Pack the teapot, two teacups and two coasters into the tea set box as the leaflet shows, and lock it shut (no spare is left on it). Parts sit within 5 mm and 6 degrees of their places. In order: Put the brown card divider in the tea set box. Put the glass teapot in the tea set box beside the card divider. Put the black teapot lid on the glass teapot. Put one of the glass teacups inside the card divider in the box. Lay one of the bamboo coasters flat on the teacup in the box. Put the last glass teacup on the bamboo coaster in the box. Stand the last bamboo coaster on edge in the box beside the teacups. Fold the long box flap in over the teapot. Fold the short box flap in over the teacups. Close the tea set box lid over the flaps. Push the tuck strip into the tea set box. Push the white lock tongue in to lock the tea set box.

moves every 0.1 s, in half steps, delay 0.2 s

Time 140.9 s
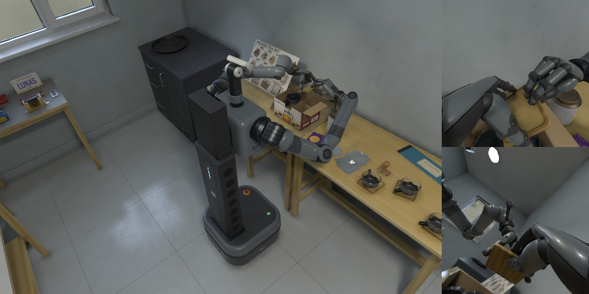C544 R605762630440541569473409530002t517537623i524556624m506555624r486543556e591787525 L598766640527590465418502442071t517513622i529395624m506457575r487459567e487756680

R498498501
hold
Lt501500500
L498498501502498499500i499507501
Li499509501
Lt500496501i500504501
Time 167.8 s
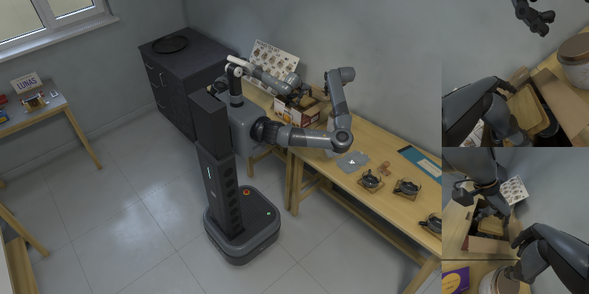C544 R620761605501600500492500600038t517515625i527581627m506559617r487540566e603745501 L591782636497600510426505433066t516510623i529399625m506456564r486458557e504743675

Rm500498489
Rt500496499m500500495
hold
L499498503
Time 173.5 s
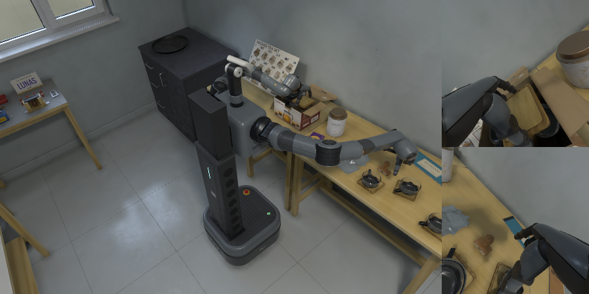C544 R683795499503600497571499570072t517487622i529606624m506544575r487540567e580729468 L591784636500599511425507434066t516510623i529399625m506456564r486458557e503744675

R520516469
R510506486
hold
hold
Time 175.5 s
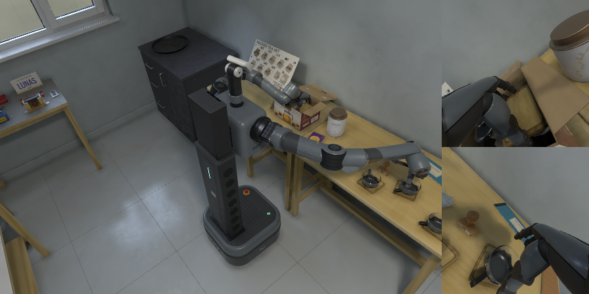C544 R691802486504600496574500567072t517487622i529606624m506544575r487540567e586738472 L591797635500599512426509433066t516510623i529399625m506456564r486458557e504750674

L501536502
L501534502e501510497
L501526502e500502500
L501518502e498504501
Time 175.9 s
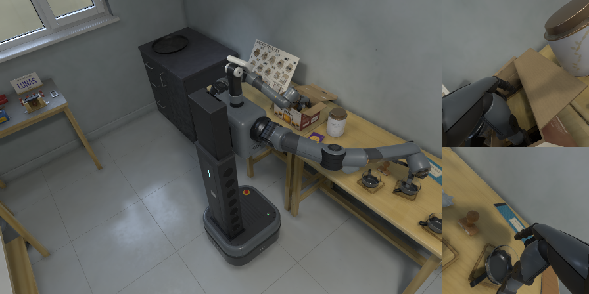C544 R691802486504600496574500567072t517487622i529606624m506544575r487540567e586738472 L592805635500599512426509433066t516510623i529399625m506456564r486458557e504754673

L500510500t501493502i499509502
L500504500t501500500i500501500
Lt500501500i500499500
Lt500501500i500498500
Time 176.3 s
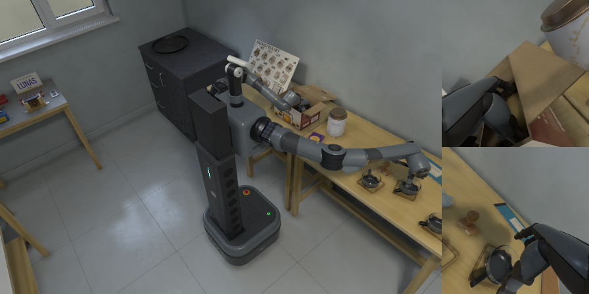C544 R691802486504600496574500567072t517487622i529606624m506544575r487540567e586738472 L592809636500599512426509433067t516510623i529399625m506456564r486458557e504755673

Lt500501500i500498500
Lt500502499i500498499
Li500498499m500501504r500501504
Lm500501507r500501505
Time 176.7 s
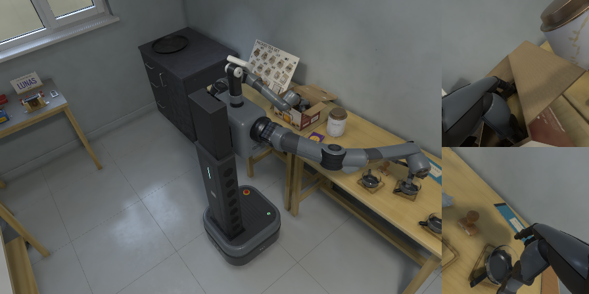C544 R691802486504600496574500567072t517487622i529606624m506544575r487540567e586738472 L592809636501599512426509433070t517512622i529396624m506456564r486458557e504755673

Lt500499500m500501509r500501505
Lm500500506r500501505
Lm500499504r500501505
Li500496499m500499502
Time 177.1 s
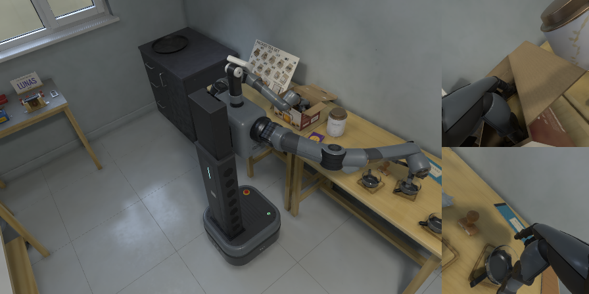C544 R691802486504600496574500567072t517487622i529606624m506544575r487540567e586738472 L592809636501599512426509433071t516514621i529397624m506457569r487459561e504755673

Lt501499501i501495498m500500502
Li501497499
Lt501499501i500499500
Li500501501
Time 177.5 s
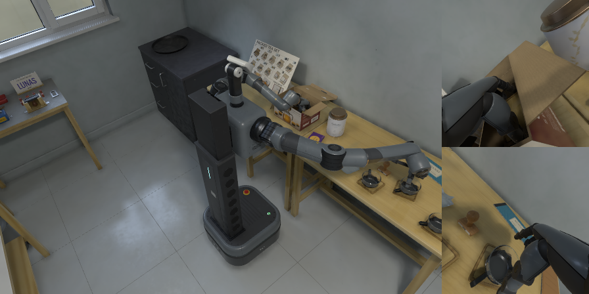C544 R691802486504600496574500567072t517487622i529606624m506544575r487540567e586738472 L592809636501599512426509433072t517513621i529394624m506456574r487460566e504755673

hold
hold
hold
hold
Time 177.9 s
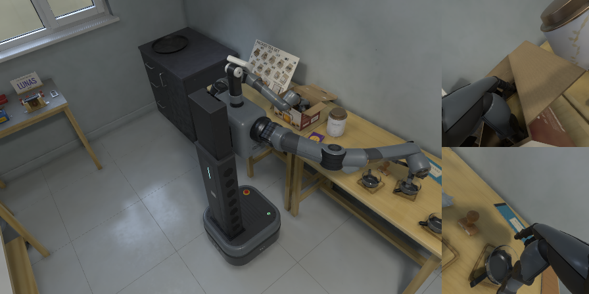C544 R691802486504600496574500567072t517487622i529606624m506544575r487540567e586738472 L592809636501599512426509433071t517513622i529394623m506457575r487460566e504755673

L500494500
L500482500
L500464500
L500448500
L498436501
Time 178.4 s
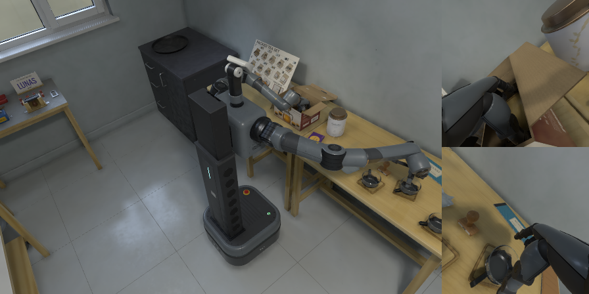C544 R691802486504600496574500567072t517487622i529606624m506544575r487540567e586738472 L592808636501599512426509433070t517513622i529396624m506457575r487460566e504754673

L500426500e501464504
L500426500e504464500
L500432500e503464501
L500450500e504472500
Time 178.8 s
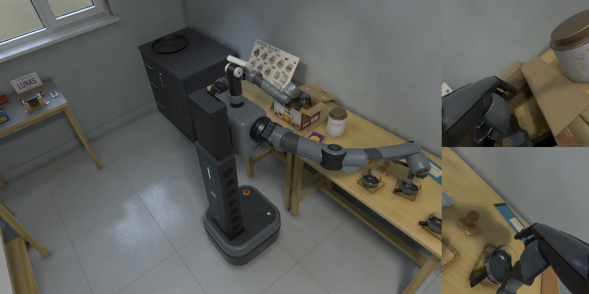C544 R691802486504600496574500567072t517487622i529606624m506544575r487540567e586738472 L592797636501599512426509433070t517513622i529396624m506457575r487460566e504749674

L500466500e502486499
L501480502
hold
L500500500
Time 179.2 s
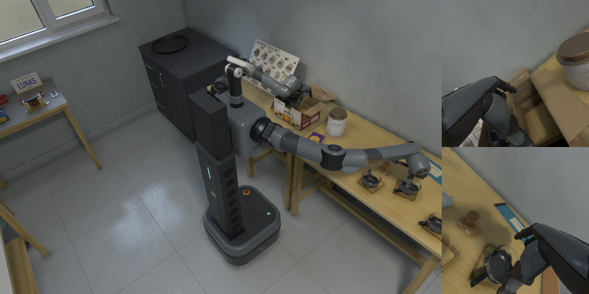C544 R691802486504600496574500567072t517487622i529606624m506544575r487540567e586738472 L592783635501599512426509433070t517513622i529396624m506457575r487460566e505743674

hold
hold
R505512496500502500500
R510524492500506500500
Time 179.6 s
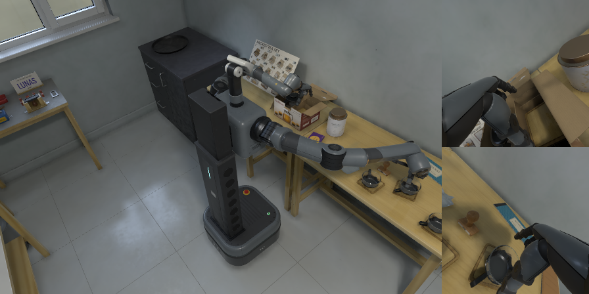C544 R691802486504600496574500567072t517487622i529606624m506544575r487540567e586738472 L592782635501599512426509433070t517513622i529396624m506457575r487460566e505743674

R509534495
R506536498
R502532499
R500524500
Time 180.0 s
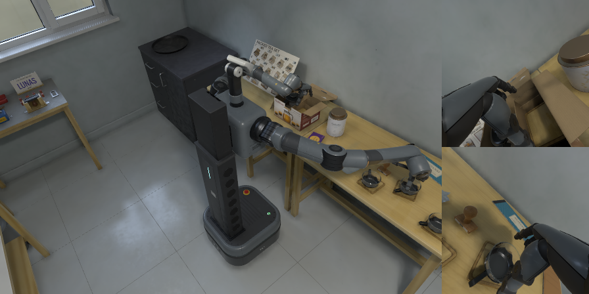C544 R692806485503600496576500565072t517487622i529606624m506544575r487540567e588741473 L592782635501599512426509433070t517513622i529396624m506457575r487460566e505743674

R498514501
hold
R500500500
Rt500504502i500497501
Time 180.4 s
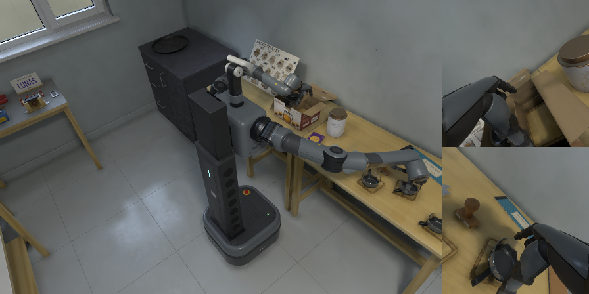C544 R693812485503600496576500565072t517487622i529606624m506544575r487540567e588744474 L592782635501599512426509433070t517513622i529396624m506457575r487460566e505743674

Rt500510502i499492502
Rt500512501i499489501
Rt500511500i499488500
Rt500512500i499490499
R500498500t500503501i500499501
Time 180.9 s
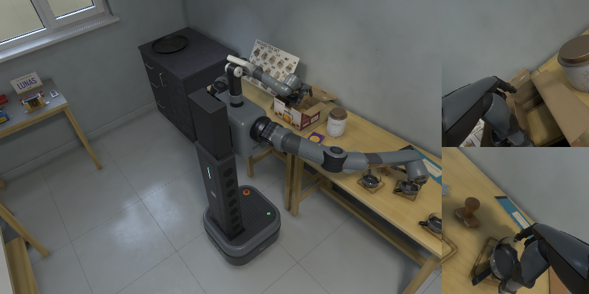C544 R693812485504600496576500565056t517497624i528596625m506544575r487540567e588744474 L592782635501599512426509433070t517513622i529396624m506457575r487460566e505743674

Rt501508502i500494502m500500497r500500498
Rt501513502i499486503r500500497
Rt501515501i499484501m500500497
Rt501515501i499484501m500500497r500500497
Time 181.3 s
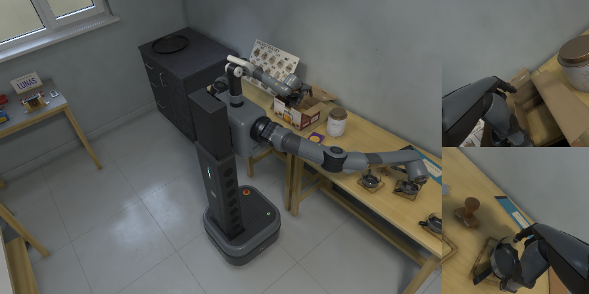C544 R693812485504600496576500565053t516500624i528595625m506544573r487540566e588744474 L592782635501599512426509433070t517513622i529396624m506457575r487460566e505743674

Rm500500497r500500497
Rt502516501m500500497
Rm500500497r500500497
hold
